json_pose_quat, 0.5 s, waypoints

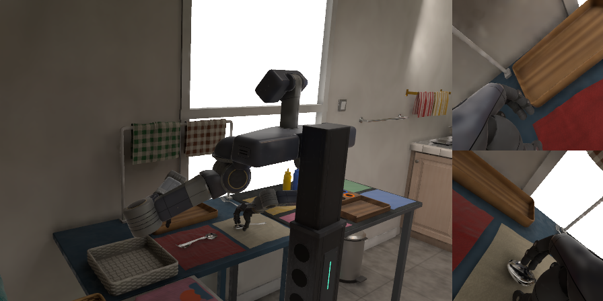R 345 -117 30, 24 -4 -97, 96 -16 24, 39, tips 15 20 124, 24 74 125, 7 74 125, -10 41 64, -21 38 58. L 459 215 92, 1 -1 -100, -100 10 -1, 39, tips 14 -19 124, 24 -73 125, 6 -74 125, -10 -40 66, -21 -39 60. Base. Camera -714 974 706, 72 -66 -22, -67 -74 4
{"right": {"position": [0.345, -0.117, 0.030], "rotation": [0.093, 0.759, 0.640, 0.077], "gripper": 0.039, "thumb": [0.015, 0.020, 0.124], "index": [0.024, 0.074, 0.125], "middle": [0.007, 0.074, 0.125], "ring": [-0.010, 0.041, 0.064], "little": [-0.021, 0.038, 0.058]}, "left": {"position": [0.459, 0.215, 0.092], "rotation": [0.001, 0.672, -0.741, 0.005], "gripper": 0.039, "thumb": [0.014, -0.019, 0.124], "index": [0.024, -0.073, 0.125], "middle": [0.006, -0.074, 0.125], "ring": [-0.010, -0.040, 0.066], "little": [-0.021, -0.039, 0.060]}, "base": [0.000, 0.000, 0.000]}

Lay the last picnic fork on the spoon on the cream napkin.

{"right": {"position": [0.345, -0.118, 0.045], "ring": [-0.010, 0.040, 0.066], "little": [-0.021, 0.039, 0.060]}, "left": {"thumb": [0.015, -0.020, 0.124], "middle": [0.006, -0.073, 0.125]}}
